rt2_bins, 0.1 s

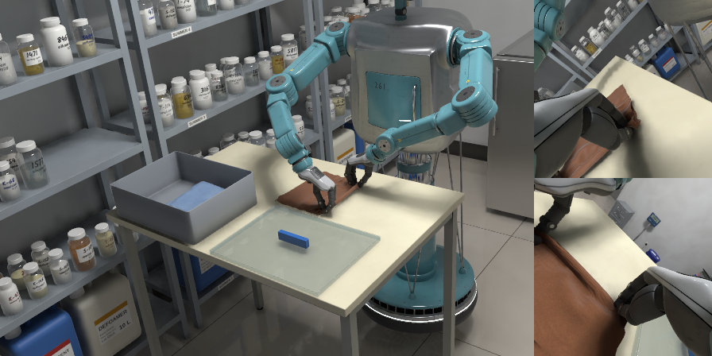R 531 -17 15, 0 -2 -100, 1 100 -2, 0, tips 13 49 120, 20 53 124, 4 53 124. L 348 -11 14, 0 -13 -99, 1 99 -13, 0, tips 15 -42 122, 16 -57 125, 4 -55 124. Base. Camera 1858 994 953, -66 -61 -44, -63 76 -12

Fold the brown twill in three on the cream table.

0 128 128 129 128 128 128 255 128 128 128 128 128 128 128 128 128 127 128 129 128 128 128 255 128 128 128 128 128 128 128 128 128 128 128 128
